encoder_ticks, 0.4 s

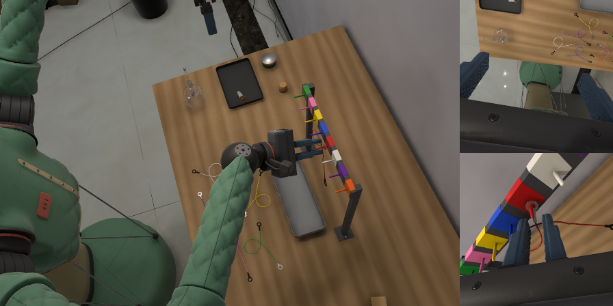R joints 118 37 -117 113 -148 56 135, 892 -78 1127, 92 14 -36, -11 -80 -59, 16. L joints 144 40 -117 95 -51 98 -132, 706 222 1355, 0 0 -100, 0 -100 0, 110. Torso joints 587. Camera 722 -570 2136, -4 46 -89, 97 -18 -14
3393,2471,722,3333,368,2689,3580,16,3686,2504,711,3128,1473,3158,542,110,587

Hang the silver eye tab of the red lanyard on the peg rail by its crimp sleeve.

3402,2479,726,3358,373,2705,3582,16,3687,2504,711,3129,1473,3158,542,110,587
